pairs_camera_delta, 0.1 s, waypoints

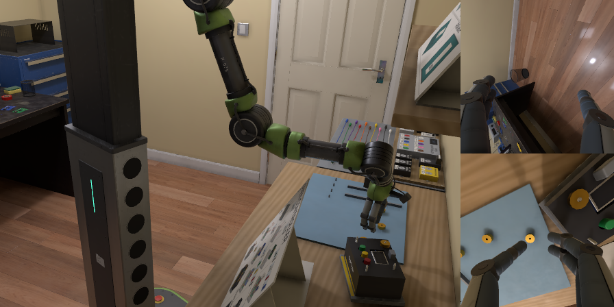R 412 199 1223, -4 91 41, -65 29 -70, 33, tips 0 -25 145, 12 25 146, -12 24 147. L -636 -127 1952, 2 40 92, -14 91 -39, 126, tips 0 75 145, 12 -74 147, -12 -74 147. Base. Camera 1620, 3 -91 -41

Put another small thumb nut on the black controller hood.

R: position x=-6 y=+20 z=+42 rotation rx=+0.2 ry=+2.2 rz=+0.8 thumb thumb_x=+0 thumb_y=+0 thumb_z=+0 index index_x=+0 index_y=+0 index_z=+0 middle middle_x=+0 middle_y=+0 middle_z=+0 | L: position x=+0 y=+0 z=+0 rotation rx=-0.2 ry=+0.1 rz=+0.0 | base forward=+0 left=+0 turn_left=+0.0
